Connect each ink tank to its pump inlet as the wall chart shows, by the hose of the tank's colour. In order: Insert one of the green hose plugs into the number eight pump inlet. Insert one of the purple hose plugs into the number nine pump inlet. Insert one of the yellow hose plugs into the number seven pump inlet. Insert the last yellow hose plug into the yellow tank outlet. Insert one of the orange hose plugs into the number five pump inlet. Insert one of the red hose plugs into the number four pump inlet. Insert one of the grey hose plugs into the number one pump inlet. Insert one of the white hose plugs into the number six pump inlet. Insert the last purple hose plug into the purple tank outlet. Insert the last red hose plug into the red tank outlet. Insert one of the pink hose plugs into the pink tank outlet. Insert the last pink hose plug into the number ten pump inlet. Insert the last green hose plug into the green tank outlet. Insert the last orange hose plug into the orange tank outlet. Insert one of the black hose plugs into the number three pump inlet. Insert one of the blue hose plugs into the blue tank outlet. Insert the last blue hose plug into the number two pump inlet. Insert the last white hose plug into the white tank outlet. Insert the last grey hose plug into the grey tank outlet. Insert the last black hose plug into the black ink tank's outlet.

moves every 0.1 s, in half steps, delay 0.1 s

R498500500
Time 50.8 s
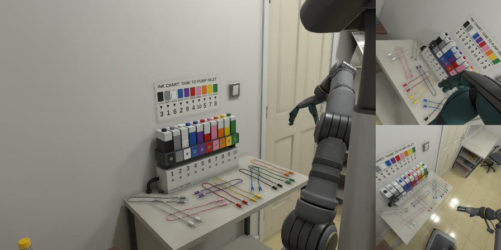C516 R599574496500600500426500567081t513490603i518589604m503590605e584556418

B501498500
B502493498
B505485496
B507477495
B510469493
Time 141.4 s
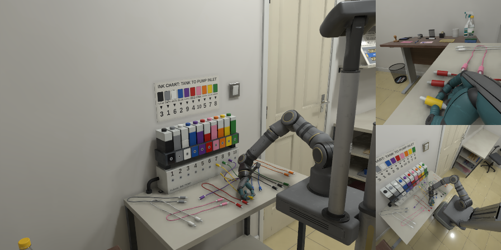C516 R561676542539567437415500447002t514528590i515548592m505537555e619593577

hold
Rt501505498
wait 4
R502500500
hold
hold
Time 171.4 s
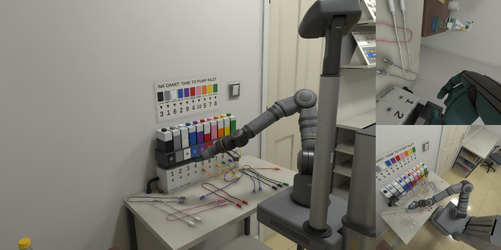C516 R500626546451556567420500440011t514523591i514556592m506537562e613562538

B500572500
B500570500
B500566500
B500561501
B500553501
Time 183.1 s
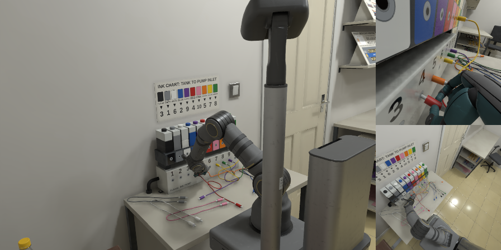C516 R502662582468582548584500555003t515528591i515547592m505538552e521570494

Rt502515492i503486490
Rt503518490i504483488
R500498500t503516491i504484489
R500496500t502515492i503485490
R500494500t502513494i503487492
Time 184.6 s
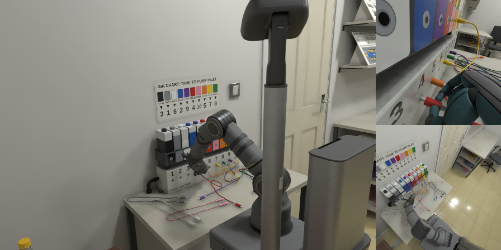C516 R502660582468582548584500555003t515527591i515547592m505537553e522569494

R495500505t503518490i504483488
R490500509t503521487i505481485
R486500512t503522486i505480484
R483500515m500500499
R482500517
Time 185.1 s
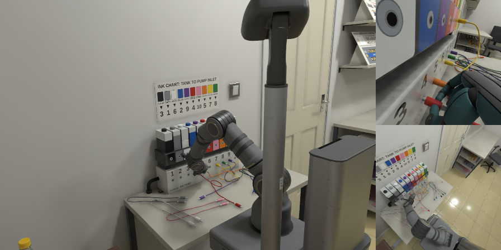C516 R502660583468582548584500555003t515528590i515547592m505537554e522570494

R482500517i505479483
hold
R495500503
R505500495
R507498494
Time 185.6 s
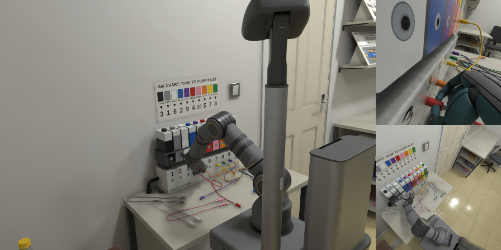C516 R500660585469582548584500554002t513529590i515548592m505537553e522571495

R503498497
R502498500
R500498502
hold
Rt502519487i504481485
Rt502516490i504483488m500501500
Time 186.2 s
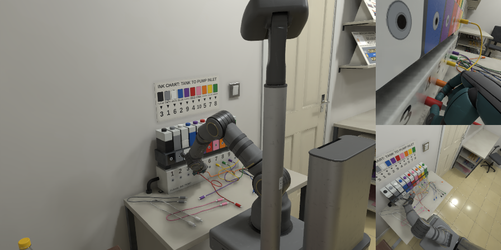C516 R501660584468582548584500555002t515528590i515548592m505537553e522570495

Rt502518489i504482487
Rt501512493i502487492
Rt501504498i501496498m500499500
Rt500499500i500501500m500499500
Rt500498500
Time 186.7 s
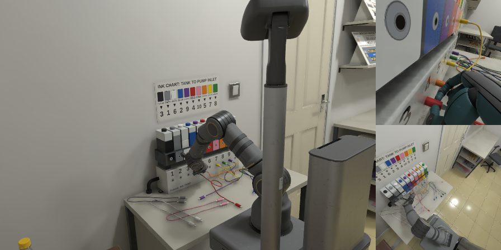C516 R501660584468582548584500555003t514528590i516548593m505538553e522570495

R500500500t500498500i499502500
Rt500497500i499502500
Rt500494500i499507499m500500502
Rt500496500m500500505
Rt501499500i500504499
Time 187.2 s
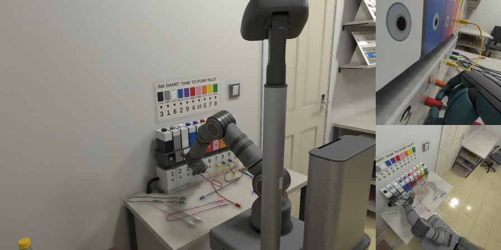C516 R501660584468582548583500555008t514524590i515552593m505537553e522570495

Rm500500505
Rt500501500m500500505
hold
R503494497m500500503
R511472487
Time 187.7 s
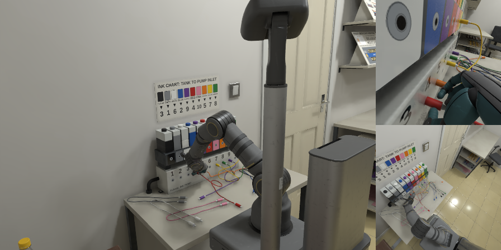C516 R501660584468582548584500555011t514523590i515556592m505537561e522570495

R514446474497496497500
R504430460486484485500
R489434455477474475500
R488458468478478479500
R492480485
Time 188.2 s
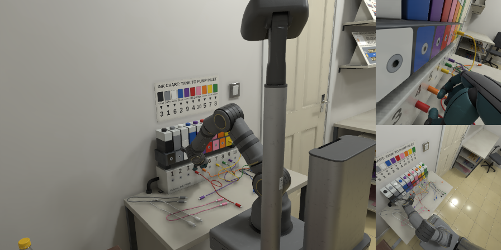C516 R502650578471587540579498561011t514523590i515556592m505537562e529562490

hold
hold
hold
R478494485486482479500t500496500i499503500
R453488468475464459500t499491501i498509500
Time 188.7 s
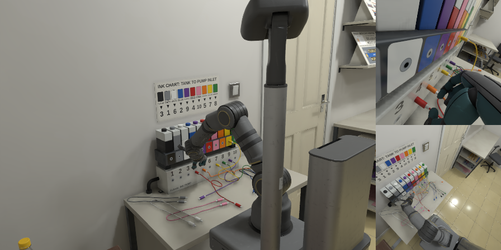C516 R501647576473590534576498565011t514523590i515556592m505537562e532560489

R435492452469450442500t498487501i498514500
R431504447470448437500t499484507i499517507
R431522445475448432500t499484511i499517513
R433540447481450433500t501486512i500511512e437546503
R443564454489456441500e430556501
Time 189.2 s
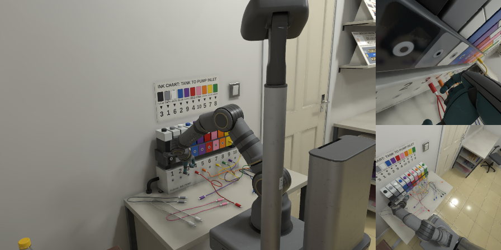C516 R489648565505599511546487588039t513505598i512577600m505537562e527564491

R456580464494464452500t500496502i501501501
R472582478499476469500t499499500i500501500
R484572487498486484500
R497546495
hold
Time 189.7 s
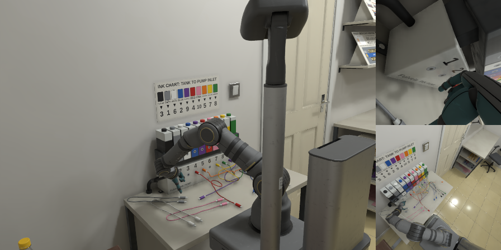C516 R481663558536592512517481597051t513497604i513583605m505537562e514576492

hold
hold
R500498502
R500500502
R500508502502500500500
R502518501502498500500
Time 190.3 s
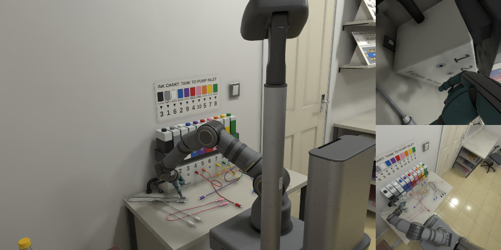C516 R480666557536592512516481597051t512496604i512583605m505537562e513577492

R502526501
R502526500
R501518498
R500508494
R499502488
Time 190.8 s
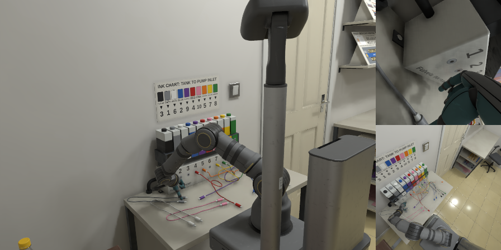C516 R481671557537592513515480597051t512496604i512583605m505537562e512580493

R498500484
R497498478
R496498476
R496500474
R496498476
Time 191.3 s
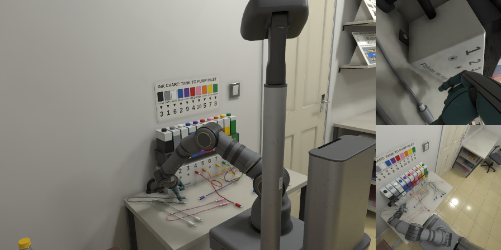C516 R480671553536592513515480597051t512496604i512583605m505537562e511579491

R499486486
R501474496
R502476501
hold
R500496502
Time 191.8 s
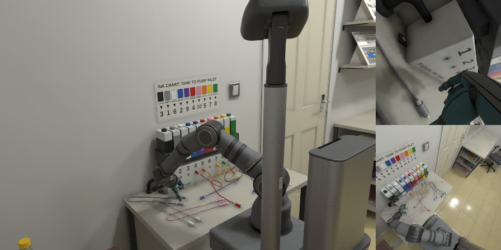C516 R479668550536592513515480597051t512496604i512583605m505537562e512577490

hold
hold
R503500503491502488500t500501499i500498499
R503500505482502476500t500505496i500492492
R505502505474504469500t500511489i500488486
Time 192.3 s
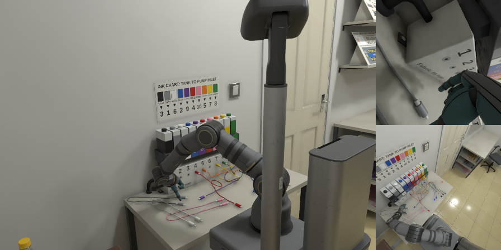C516 R479667550538592512515481597051t512497604i512582605m505537562e512577490

R505500505473504467500t500512487i500490487
R505500503473504467500t501510490i501491493
R505502503476502469500t501510495i501490498
R505504503482502478500t501510498i501489500
R502508501t501505499i501495500
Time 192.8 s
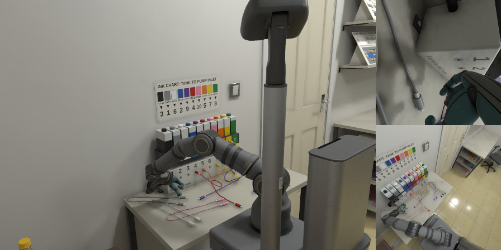C516 R481668551562578492515498599024t513514591i514563591m505537562e509587496

R502510501t500502500i500496500
R500510502i500498500
R502510501t500501500
R500510502t500503500
R502506500t500501499i500498499
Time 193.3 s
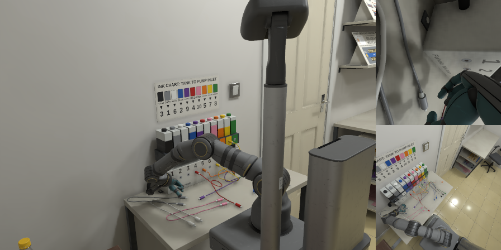C516 R481670551564576490516500599016t514518591i514557592m505537562e508591497

Rt500505499i501494498m500500498
Rt500501500i500499500m500499500
Rt501505499i501497499m500500499
Rt500500501i499503501m500500501
R500500502
R500506502501498504500i499503501
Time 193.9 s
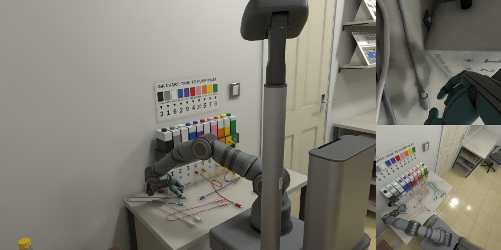C516 R481670551564576490516500599010t514523590i515554591m505537561e508591497

R500512502
R502518501501498504500
R502520501
R502520500
R500516500e495510495
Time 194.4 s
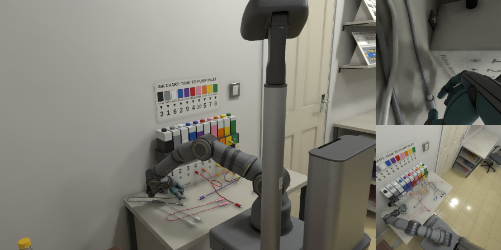C516 R481673551562578491515500599013t514522591i514557592m505537562e508592497

R500512500e495508495
Re497504497
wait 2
Rt500503500i500497500
Rt501505500i501495500
hold
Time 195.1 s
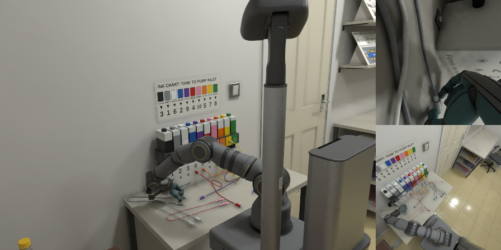C516 R481676551562578491515500599011t514523591i514556592m505537562e507593497

Ri501495500
Ri500495500
Rt500501500i500495500
Rt500498500i500499500
Rt500502498i501496498m500500499
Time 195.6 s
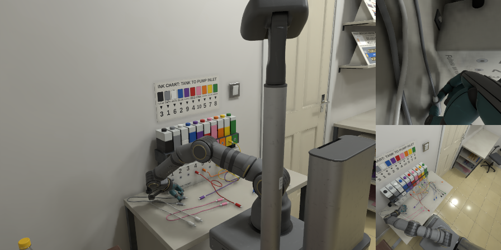C516 R481676551562578491514500599004t515526591i515549592m505537562e507593497

Rt501508495i502493495m500500497
Rt501512494i502490494
Rt501510495m500500497
Rt501508497i501492496m500500497
Rt501506498i501494497
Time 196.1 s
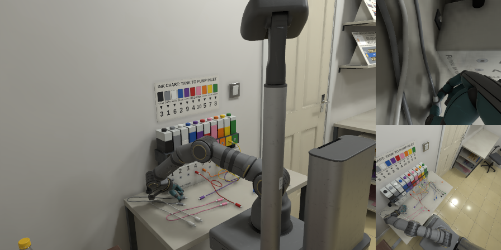C516 R481676551562578491514500599003t515527590i516548591m505537559e507593497

Rm500500497
hold
Rm500500498
Rm500500498
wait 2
R505476497500506500500m500501499
R511450487500514502500
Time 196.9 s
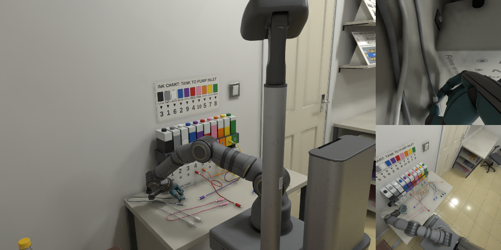C516 R481676551562578491514500599003t515527590i516548591m505537554e507593497

R526428471500534502500
R540426453499552502500
R548436443499566502500t501508497i501492496
R552446437500574502500t501509496i501491495
R554456435500578502500t501511495i501490494e523466500
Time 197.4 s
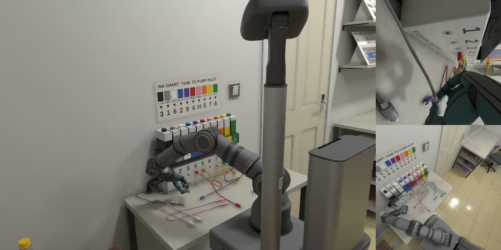C516 R488662541554579472546500589004t515527590i516548592m505538553e511584496

R554464437500580502500t502512494i502488493
R553470439500582502500t502513493i503487492
R551474442502582500500
R550478444502584500500e551466524
R546480445502584500500e571466538
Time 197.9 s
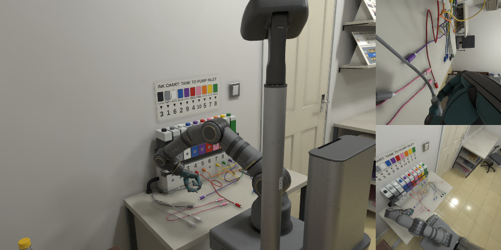C516 R499655527527581448589500546003t516527590i515548591m505538553e518576497

R543484450500584502500e597474558
R539486457502584500500e618486569
R533488465502584500500e632502574
R526488471502584500500e639514568
R519490479502584500500e638526556
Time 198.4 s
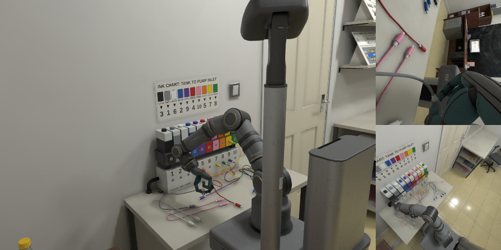C516 R506652516491583444599500484003t516527590i515548591m505538553e539571509

R513492486502584500500e635534545
R505494497502586500500e626542533
R497498505502586500500e614542519
R489502515500584498500e599542510
R483504523500584498500e585538501
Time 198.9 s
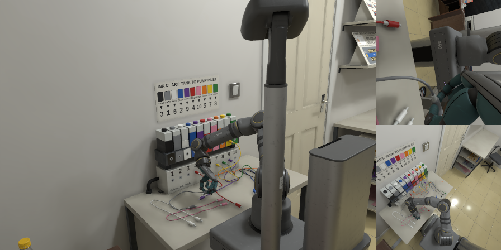C516 R507651515460584464568501427003t516527590i515547591m505538553e568578518

R477506531500584498500e571532497
R474508535501582498500t500512494i502489493e565532494
R467510543501582498500t500513493i503488492e559538496
R463512548500582498500e553546499
R458514554500582498500e542550502
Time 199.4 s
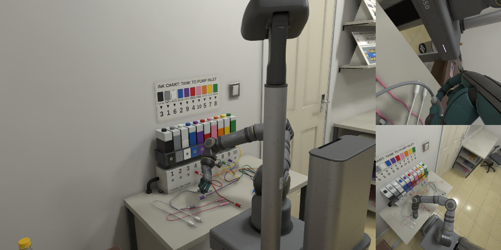C516 R500653523448585495511500401003t515528590i516548591m505538553e584585518

R453514559500580498500e532550504
R448514564500578498500e516546508
R445516569500578498500e504534509
R440518575500576498500e481518515
R437518580500572498500e461492516
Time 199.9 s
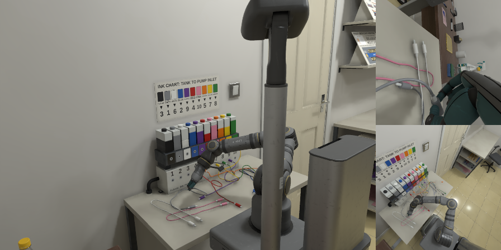C516 R489656538456587524451499413003t515527590i515548591m505538553e590596519

R436518582500562498500e443478518
R439518579500552498500e435478518
R447514569502534500500
R460512555502520500500
R476506535
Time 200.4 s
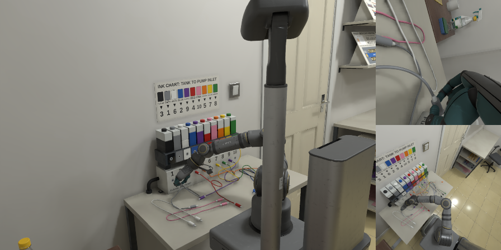C516 R477660556470588538420499440003t515528590i515548591m505538553e578594523

R489504515502504500500
Rt501509496i502491495m500500499
Rt500505498i501495497
hold
Ri501494497
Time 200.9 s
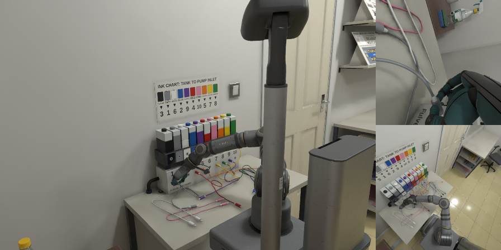C516 R474661559472587539418500442003t515527590i516548592m505538552e574595525

hold
hold
hold
R495496503500502500500
R491496506t501509497i501491495m500500501
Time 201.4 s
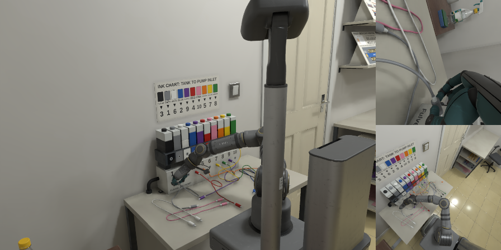C516 R474661559472587540418500442003t514527590i516548592m505538552e574595525

R488496511500502500500t502510495i502490493
R489498513t502512495i502488493
R491498513
R493500512
hold
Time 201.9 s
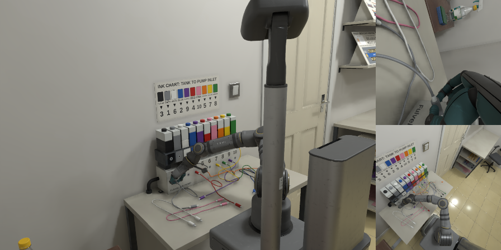C516 R472660561472587540418500443003t515528590i516547592m505538553e572595525

hold
hold
R498498507
R496498509
R495498514t501514493i502486491
R493498514t501517491i503484489
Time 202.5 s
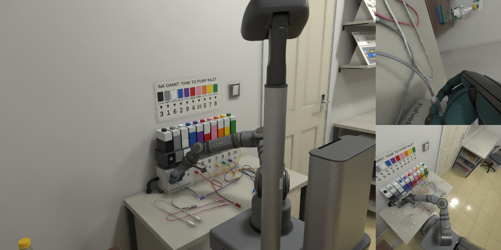C516 R471660562472587540418500443003t516527591i516548592m505538553e571596526

R495498514t501519489i503482487
Rt502521488i504481485
R498500509t502523486i504479483
Rt503524485i505478482
Rt502524484
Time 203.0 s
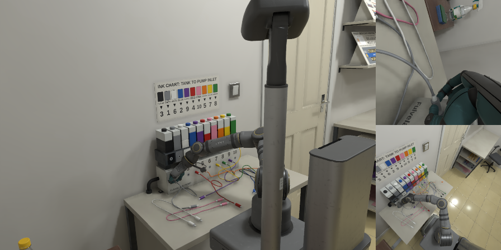C516 R471660563472587540418500443003t516528591i516548592m505538553e570596526

hold
R499500511
R500500515
R498500517
R497500519
R495500522
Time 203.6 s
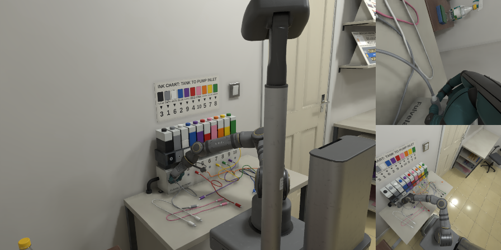C516 R471660563472587540418500442003t516528591i516548592m505538553e570597526

R494500524
hold
hold
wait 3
R501498506
R505498497
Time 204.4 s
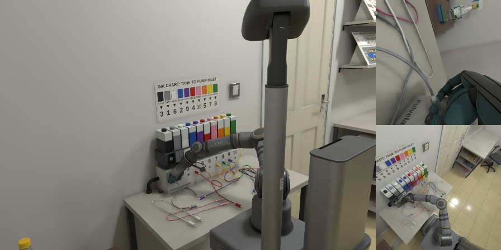C516 R470660564472588539418500442003t516528591i516548592m505538553e569598526

hold
R502498501
hold
hold
hold
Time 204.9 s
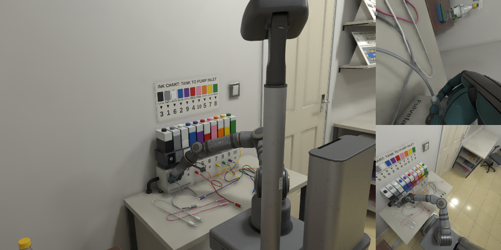C516 R470660564472587540418500443002t515528591i515548593m505538553e570597526

R500500500
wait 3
Rt502515491i504485490
Rt500503499i500497499
Rt500499500i500501500
Rt500498500i500502500
R500500502t500498500i500502500
Rt500497500i500502500
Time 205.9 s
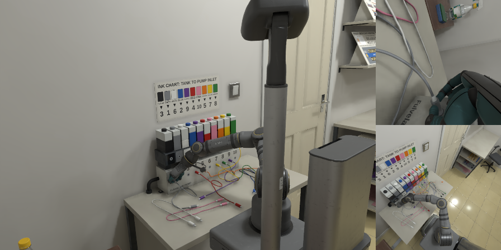C516 R470660564472587540418500443005t515527591i515550593m505538553e570597526

Rt500494500i499507499m500499503
Rt500496500m500499506
Rt500499499i500504499m500499506
Rm500500505
Rm500500504
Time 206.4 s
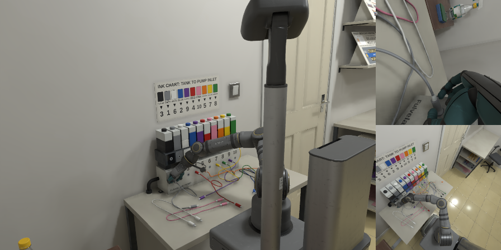C516 R471660564472587540418500443012t515522591i514556592m505537557e570597526

hold
R503490495
R511466485
R519446470508494500500
R526442456528480497500
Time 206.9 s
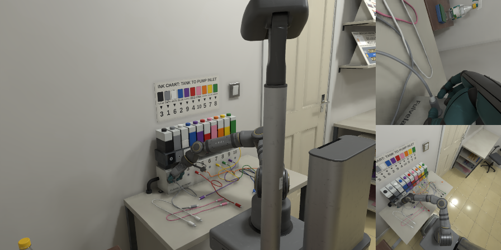C516 R471659563472587540418500443011t515523590i515556592m505537562e571595526

R527456450550464494500
R523474451566452494500
R520488456572446492500
R518496458573442494500
R517498461573442494500
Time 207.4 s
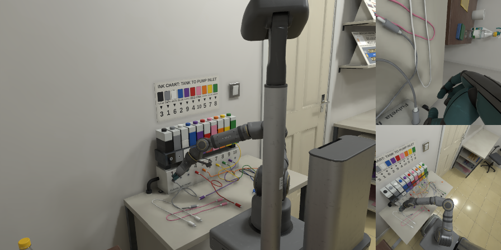C516 R476649553461569561436527428011t515523590i515556592m505537562e579583518

R517500463573440494500
R516500463573440496500
R516502465571440497500
R515502468570438499500
R513502470568438501500
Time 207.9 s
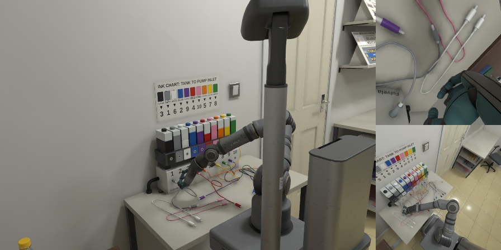C516 R479648545432533566471570435011t515523590i515556592m505537562e583576512

R510502473569438505500e500478482
R508502473568438510500e473456476
R505502478569438514500e474470486
R501502479568438518500
R498502484569438520500
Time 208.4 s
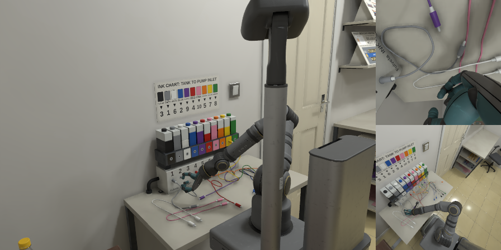C516 R480647538408503538490594468011t515523590i515556592m505537562e582570507

R497502486569440522500
R497504486571440521500
R495506487571442521500
R495506487573444521500
R497506486573444521500
